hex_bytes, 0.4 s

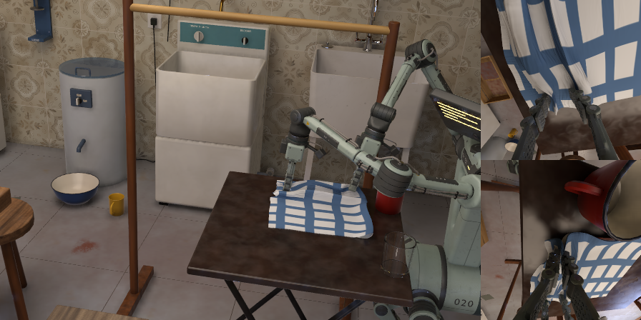R 404 844 1680, -27 95 -15, -17 -20 -97, 4. L 197 863 1688, -10 99 5, -17 4 -99, 46. Camera 1664, 2 42 91, 100 -6 0

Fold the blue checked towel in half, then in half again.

800801800800800800F3D8068277F67F87FA803B97
